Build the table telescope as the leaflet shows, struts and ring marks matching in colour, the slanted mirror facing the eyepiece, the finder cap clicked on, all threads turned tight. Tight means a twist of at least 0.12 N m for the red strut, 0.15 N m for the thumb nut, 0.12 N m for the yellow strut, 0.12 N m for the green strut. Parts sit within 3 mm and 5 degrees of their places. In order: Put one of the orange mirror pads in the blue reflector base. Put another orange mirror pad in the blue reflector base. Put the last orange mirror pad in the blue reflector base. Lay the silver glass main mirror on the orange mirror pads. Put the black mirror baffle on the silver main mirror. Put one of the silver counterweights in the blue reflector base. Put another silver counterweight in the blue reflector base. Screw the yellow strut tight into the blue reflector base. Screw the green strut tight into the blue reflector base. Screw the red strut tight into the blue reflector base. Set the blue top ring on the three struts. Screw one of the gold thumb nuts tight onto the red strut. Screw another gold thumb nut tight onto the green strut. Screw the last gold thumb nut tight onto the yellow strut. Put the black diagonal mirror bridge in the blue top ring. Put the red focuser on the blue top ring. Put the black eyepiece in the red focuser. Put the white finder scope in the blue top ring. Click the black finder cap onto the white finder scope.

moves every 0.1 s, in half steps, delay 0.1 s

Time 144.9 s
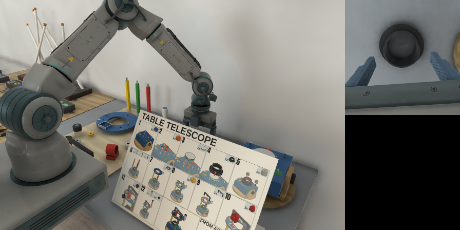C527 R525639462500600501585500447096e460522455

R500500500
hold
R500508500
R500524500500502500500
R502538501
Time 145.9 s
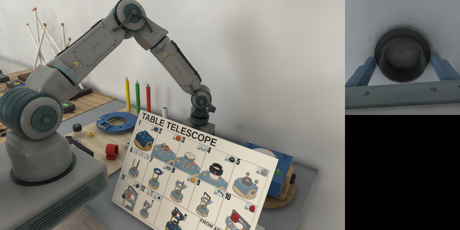C527 R525651462500600501584500447096e465528457

hold
hold
R501500498
R500500500500500500472
R500500500
hold
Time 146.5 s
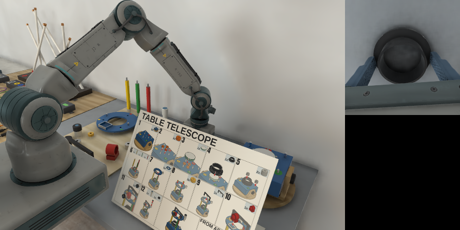C527 R525652462500600501584500446081e465529458

hold
R500486500
R500464500
R504438495
R512418489
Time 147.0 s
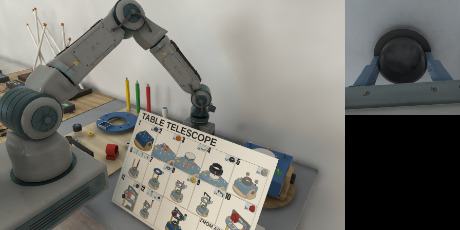C527 R525649462500600501584500447076e463527457

R527412478
R542414470
R554424460e513482474
R564436452
R572448449
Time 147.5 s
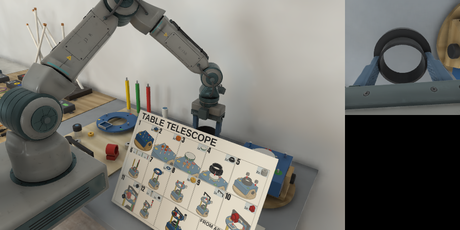C527 R533627455500600501585500447076e462518450

R577458446
R578468441
R580476440
R583484440e557536468
R584492441
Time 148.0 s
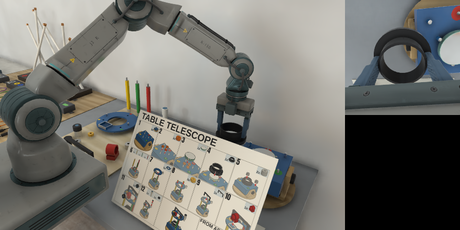C527 R553617441500600501584500447076e474520441

R580500442
R573506444
R557514457
R534524477
R516522490
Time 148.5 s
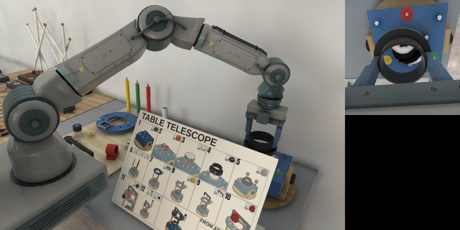C527 R573617426500600501584500446076e489532431

R504512498
hold
hold
R500498500
hold
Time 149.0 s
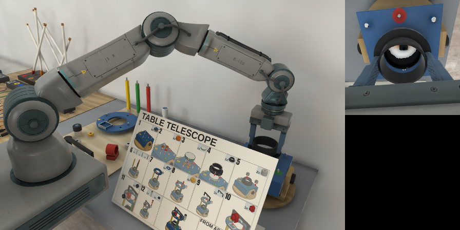C527 R575620425501600501584500446076e491535430

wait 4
R500502500
R500506500
R500508500
R498508499
R498508499
R500508500
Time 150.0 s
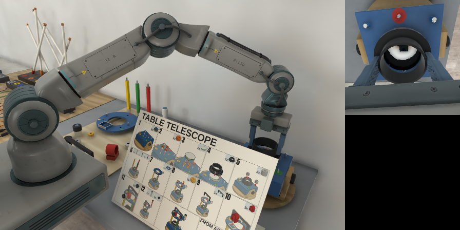C527 R575621425501600501584500446076e491535430

R500510500
R500510500
R500510500
R500508500
hold
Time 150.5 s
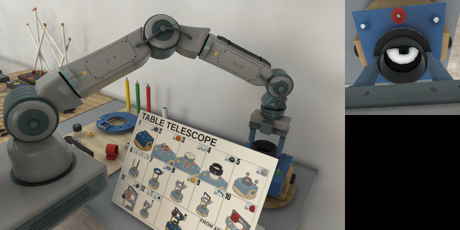C527 R575624425501600501584500446076e492537430

hold
hold
R500500500500500500510
R500500500500500500509
hold
hold
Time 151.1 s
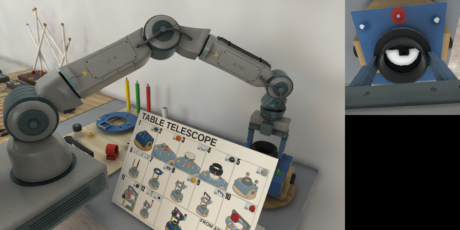C527 R575625425501600501584500446085e492537430

R500486500
R500460500
R489442509500502500500e478470510
R466440526500506500500
R442458542501512498500
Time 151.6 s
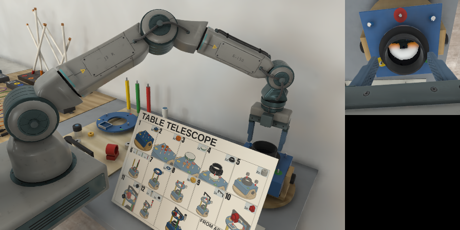C527 R573616426501600501584500445085e490533430

R421480550503522497500
R408500550504530495500
R404510551505532497500e422450543
R405514550505532497500e423458542
R407516548504532495500
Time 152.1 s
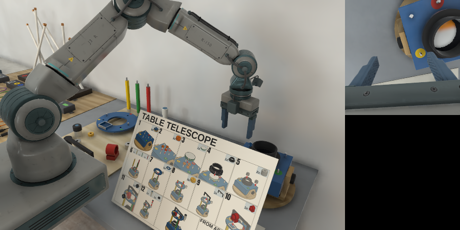C527 R551614439504600504569500428085e472518441

R405518547504532495500
R405520544503532497500
R405522544503532497500
R405522544501532496500e423482530
R406522543502532494500e421486529
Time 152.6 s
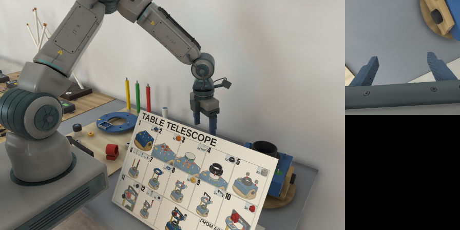C527 R526619451510599505545500411085e452509448

R406524543502532494500
R406526540502532494500
R403526540501532496500
R405528539500532494500
R406528537500532494500e410514533
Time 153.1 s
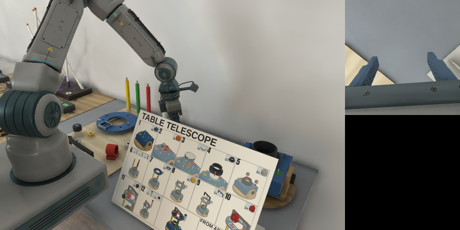C527 R501626462516599503517500401085e432506455

R404528536500532494500e406520531
R403530534500532494500e401526528
R403532532500532494500e397532524
R403532529500532494500e392538520
R407532524500530494500
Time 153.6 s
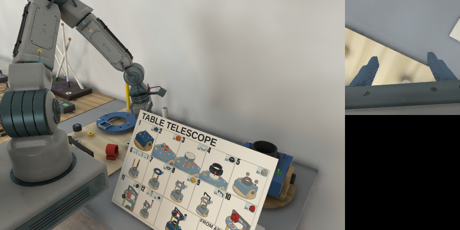C527 R476634471522598497487500401085e406512462

R410532517498528496500
R425530506498520496500
R446524495498510499500
R470516489
R488506492
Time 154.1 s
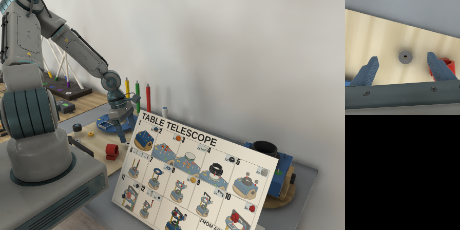C527 R456641473524597492470499405085e384521464

hold
hold
R500500500
hold
hold
R499502502
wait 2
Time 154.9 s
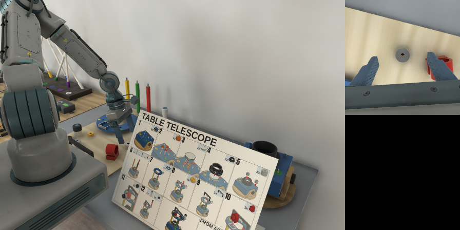C527 R455642473524597492470499405085e384520464

hold
R501500498500500500463
hold
R500500500
hold
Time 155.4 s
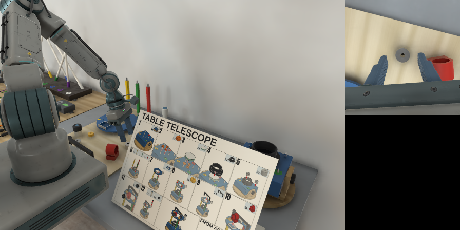C527 R455642473524597492470499405048e384520464

R500512500501500498500
R501536498
R503550497501500498500e527522527
R503550500e530524526
R501536498e521518519
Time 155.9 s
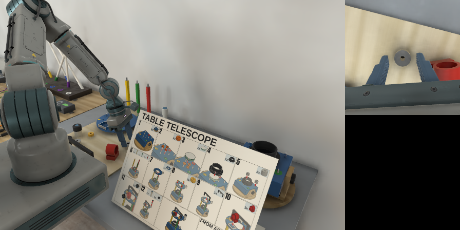C527 R456650473525597493470500405048e387523467

R500518500e512508508
Re504500501
hold
hold
R500500500500500500473
hold
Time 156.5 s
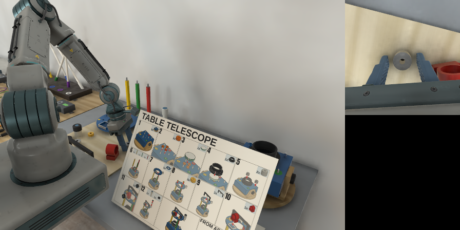C527 R455653473525597493470500405048e390525469

hold
hold
R505486497
R515466495502500501493e498480487
R537452488502498501504
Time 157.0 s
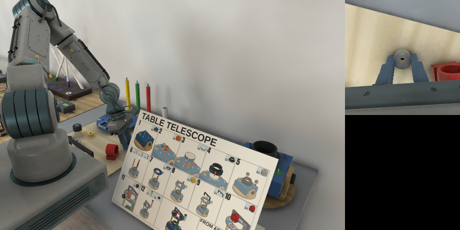C527 R456652473525597493470500405028e390525469

R565448480500496500500
R588450473500496500500
R596452470500496500500
R600454468500494497500
R600456468500494497500e568482493
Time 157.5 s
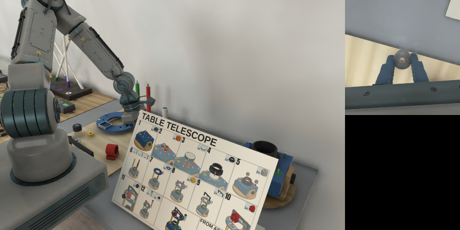C527 R473640467524597494473501404028e402516466

R600458468500494500500e568488493
R600460468500494500500
R600462468500494500500
R602462469500494500500
R602464469500494500500
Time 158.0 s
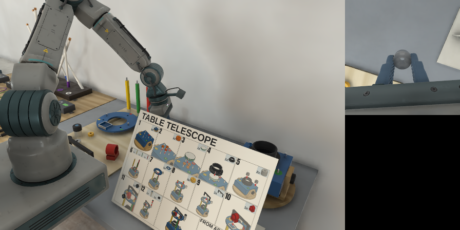C527 R500629459525597496479501402028e421512463

R603464468498494499500e569506491
R603466468500494497500e569510491
R603468468501494498500e572512488
R603470468500494500500
R603470468500492500500
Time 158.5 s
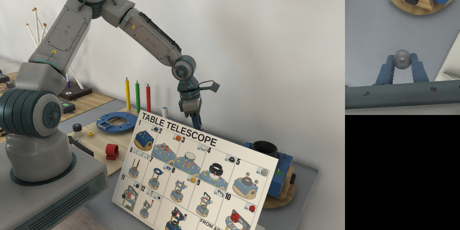C527 R527620451526597497484501401028e440514460

R603474468
R604474466501494498500
R606478468501494498500e578534475
R606480468500494500500
R606486468498494499500
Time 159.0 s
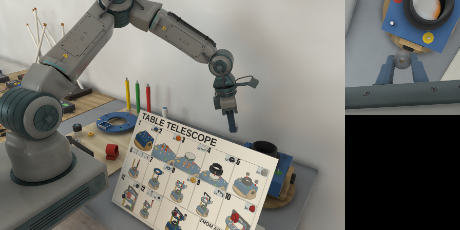C527 R555613442526597498490501401028e460520454

R607488466500492497500
R607498466501492498500
R606508468501494498500
R597526471501496498500e580576451
R579544477501496498500
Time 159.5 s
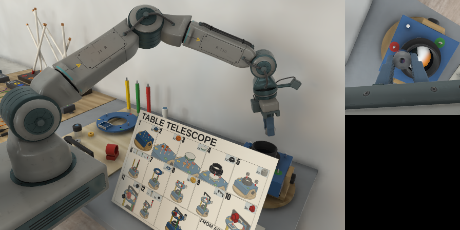C527 R583611433526597499496500400028e483534442

R553556485500496500500
R527554494
R508538499
hold
R500502500
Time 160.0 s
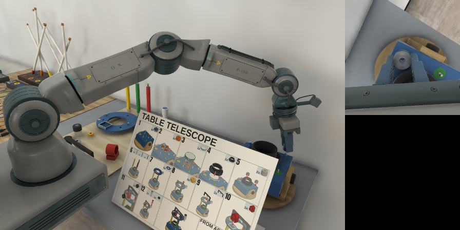C527 R595623429526597500498500400028e494548435

hold
hold
R497500500
R498504499
R498506499
R498508499
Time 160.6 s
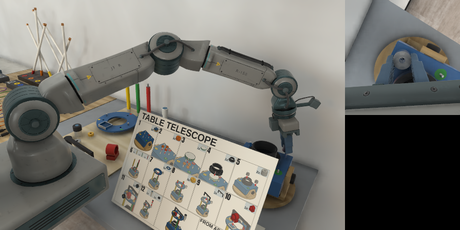C527 R595624429526597500498501400028e494549435

R498508499
R500508500
R500510500
R500510500
R500514500
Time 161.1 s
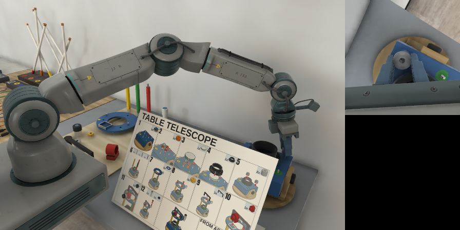C527 R595626429526597500498501400028e494549435

R500510500
R500510500
R500510500
R500510500
R500508500
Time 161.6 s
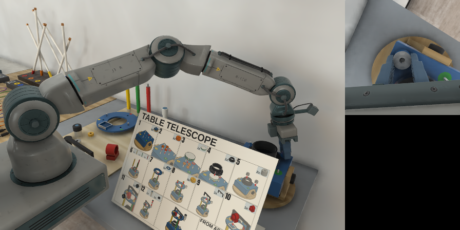C527 R595630429526597500498501400028e495551435

R500508500
hold
hold
R500504500500500500521
hold
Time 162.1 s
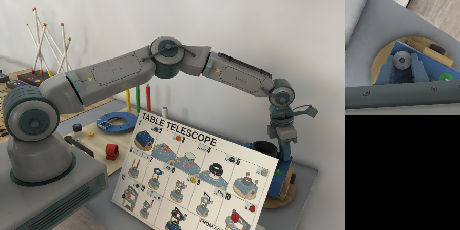C527 R595631429526597500498501400028e495552435

hold
hold
R498482499
R500456500
R489430506
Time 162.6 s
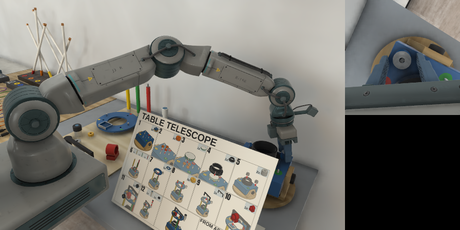C527 R595629429526597500498501400049e495551435

R470418516500498500500e466444523
R444422528500492503500
R419442535500488503500
R400464538499484504500
R392480538499482504500
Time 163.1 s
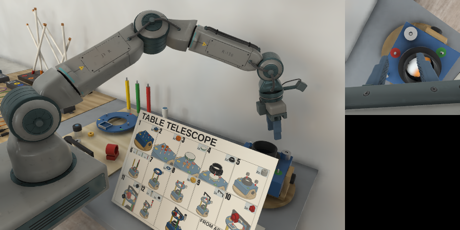C527 R581612435525597502504501400049e484535441

R390490537500482506500e421434532
R390498534499482507500
R390502534498482506500
R389506535499482504500
R389508533499484504500
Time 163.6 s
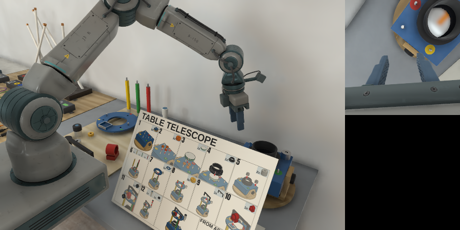C527 R553610444521598505521501402049e463517448

R389510533498484506500e428460506
R390512534498482506500e431464503
R390512531498482506500e433466497
R391514530498482506500e436466494
R390516531499484504500e437470493
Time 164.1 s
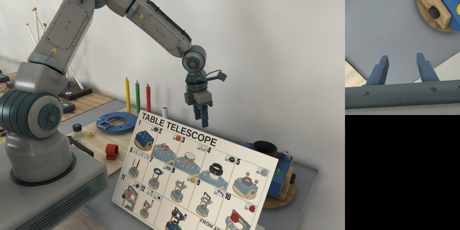C527 R523613453516599506536500407049e444505449

R390518531499484504500e441472491
R389518530498482506500e443476489
R391520530498482506500e445480489
R391522530498482506500e448484489
R390522528499482504500e448486489
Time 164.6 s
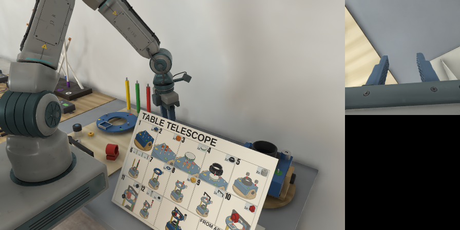C527 R494618461511599507551500414049e428498446

R391522527499482504500
R391522527498482506500
R391522527496482505500
R391524527497482503500
R390526525497484503500
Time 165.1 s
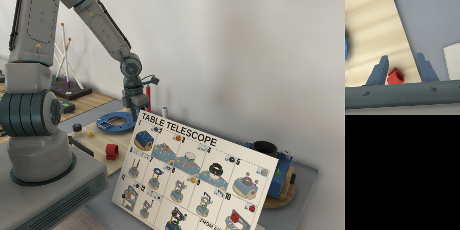C527 R465624468506600506564501423049e415495444

R391526524498484506500e451506505
R391526524496482505500
R391528524496482505500
R391528521497482503500
R392528520497482503500
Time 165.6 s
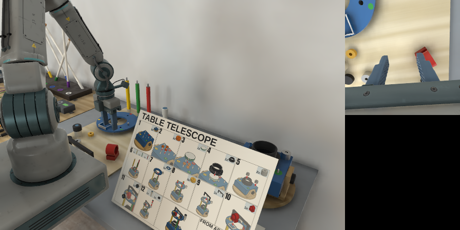C527 R436632475502600504575501434049e402497445

R392530517497482503500
R395532514497484503500
R401530509497486503500e447520506
R416528501e454518504
R437524493500496503500e472512502
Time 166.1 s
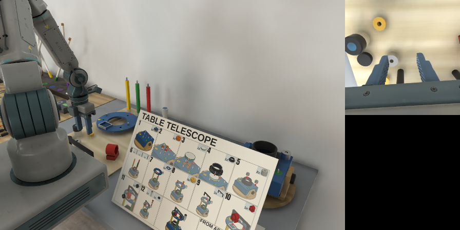C527 R409639478500600501584501446049e388501446

R464516490e489506501
R487506494e497502500
hold
hold
hold
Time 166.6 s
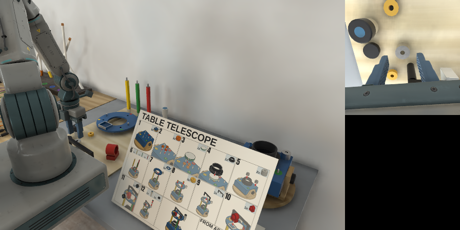C527 R402642477499600501584501446049e383503447

hold
R500524500498500499500
R502548501
R502556501
R502546501
R501526498
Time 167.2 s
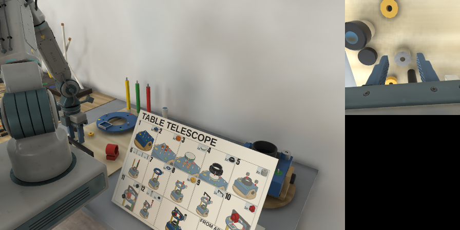C527 R402650477500600501584500446049e386508454

hold
hold
hold
R500500500500500500472
hold
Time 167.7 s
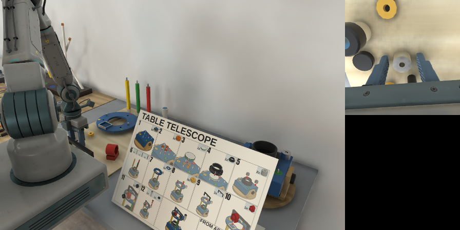C527 R402654477500600501584501446049e389510457

hold
hold
R503496500
R513480501
R530462502
R561458500
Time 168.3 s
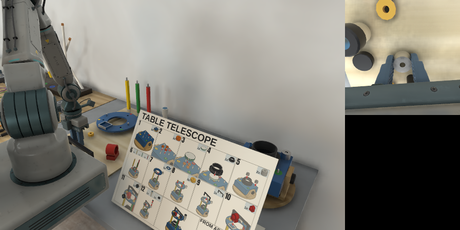C527 R403652477500600501584501447029e389509456

R592464496
R609470492
R613474490
R611476486e561492500
R613476487e555494501
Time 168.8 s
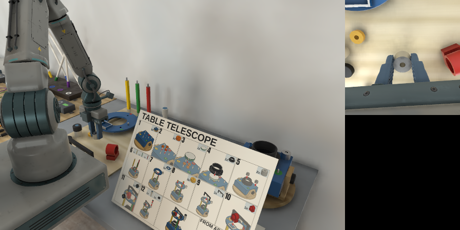C527 R426643476500600501584501446029e402503453

R613478487e555496501
R612478484
R612480484
R612480484
R612480484
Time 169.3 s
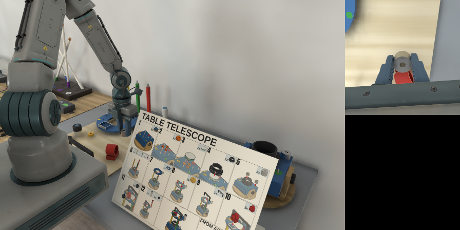C527 R456637472500600501584501446029e417502453

R611480483
R611482483e554514505
R612482482e553518507
R612482482e557520505
R612482482e560522502
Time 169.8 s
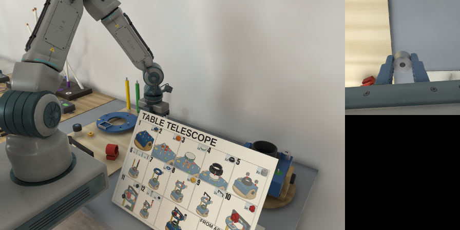C527 R486632468500600501585500447029e433505453

R612482482e561524500
R611482480
R612482479
R612484479
R611486477
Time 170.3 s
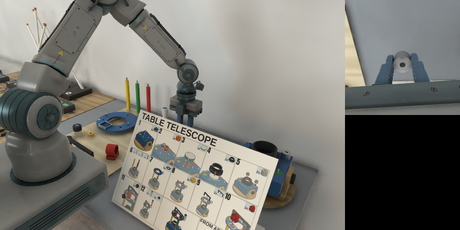C527 R515628462500600500584500446029e449512453

R611486477e566542492
R610484475e567546490
R610486475
R610486472
R608490468
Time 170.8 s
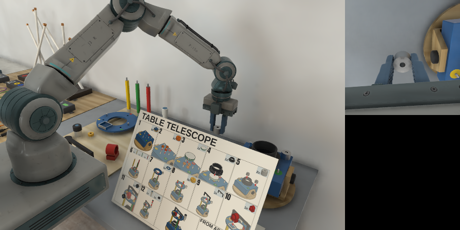C527 R545624456500600500584500446029e468523450

R603492465
R588496463
R560506468
R530516475
R511512488
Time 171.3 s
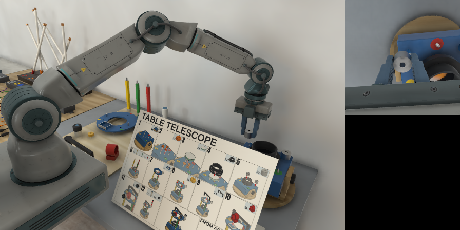C527 R569623447500600500584500446029e485536440

R501504496500498500500
hold
hold
hold
R500502500
R498504499
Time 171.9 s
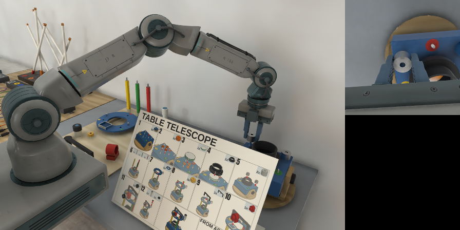C527 R570624445500600500585500447029e487537439

R498506499e499506507
R500506500
R500508500
R501510498
R500510497
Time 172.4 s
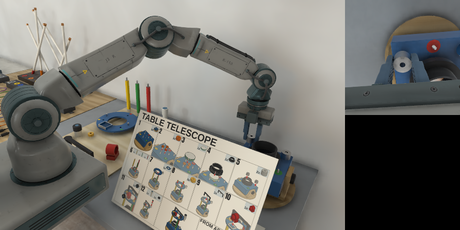C527 R570626445500600500585500447029e487539440

R498510499
R498510499
R498510499
R498512499
R498512499
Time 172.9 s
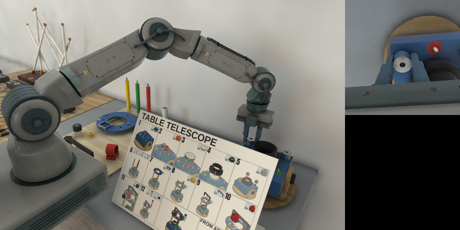C527 R570629445501600501585500447029e487540440

R498510499
R498508499
hold
hold
R502502501500500500511
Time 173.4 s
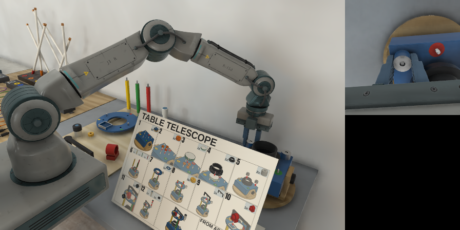C527 R570631445500600500585500447028e488541440

hold
hold
hold
R499494502
R499470502
